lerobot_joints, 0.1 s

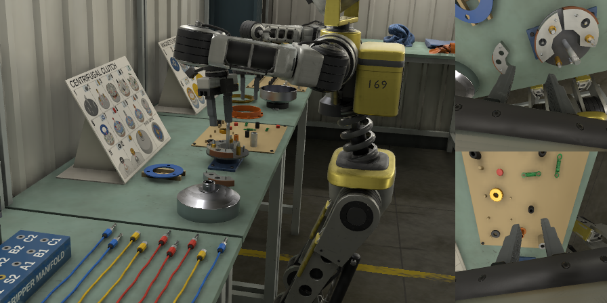R joints 78 73 -73 128 -90 96 -56, 339 -280 138, 0 0 -100, -94 -35 0, 31. L joints 100 25 -98 112 -75 88 -123, 337 59 140, -13 7 -99, -48 -88 0, 48. Torso joints 431. Base. Camera -89 1574 560, 25 -92 -31, -96 -27 3
{"right_j1.pos": 77.7, "right_j2.pos": 72.7, "right_j3.pos": -72.7, "right_j4.pos": 127.6, "right_j5.pos": -89.6, "right_j6.pos": 96.5, "right_j7.pos": -55.9, "right_grip.pos": 28, "left_j1.pos": 100.3, "left_j2.pos": 24.5, "left_j3.pos": -97.8, "left_j4.pos": 111.6, "left_j5.pos": -75.1, "left_j6.pos": 88.2, "left_j7.pos": -123.0, "left_grip.pos": 44, "t1.pos": 431.2, "forward.pos": 0.0, "left.pos": 0.0, "turn_left.pos": 0.0}

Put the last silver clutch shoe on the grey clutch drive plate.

{"right_j1.pos": 77.8, "right_j2.pos": 72.6, "right_j3.pos": -72.7, "right_j4.pos": 127.6, "right_j5.pos": -89.6, "right_j6.pos": 96.6, "right_j7.pos": -55.8, "right_grip.pos": 28, "left_j1.pos": 99.9, "left_j2.pos": 32.0, "left_j3.pos": -100.2, "left_j4.pos": 117.9, "left_j5.pos": -80.3, "left_j6.pos": 85.6, "left_j7.pos": -132.1, "left_grip.pos": 44, "t1.pos": 430.9, "forward.pos": 0.0, "left.pos": 0.0, "turn_left.pos": 0.0}
